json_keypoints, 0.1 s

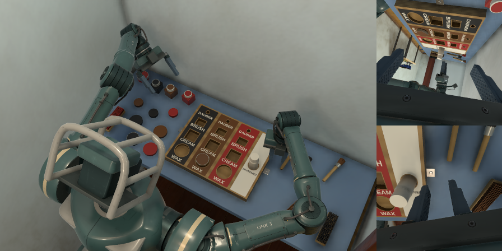R 504 -277 105, -9 1 -100, 25 -97 -3, 31. L 540 206 200, -22 -75 -63, 97 -25 -5, 110. Base. Camera -171 -427 1369, 43 33 -84, 52 -85 -7
{"right": {"points": [514.3, -277.4, 224.7, 497.1, -251.9, 106.0, 509.9, -301.3, 104.5]}, "left": {"points": [566.7, 295.7, 275.0, 602.6, 190.0, 196.5, 476.9, 222.3, 203.1]}, "base": [0.0, 0.0, 0.000]}

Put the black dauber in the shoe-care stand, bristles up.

{"right": {"points": [538.0, -317.4, 208.0, 518.5, -291.2, 89.7, 523.7, -342.0, 88.6]}, "left": {"points": [566.8, 295.7, 274.5, 602.7, 190.0, 196.0, 477.0, 222.4, 202.6]}, "base": [-0.1, -0.2, 0.000]}
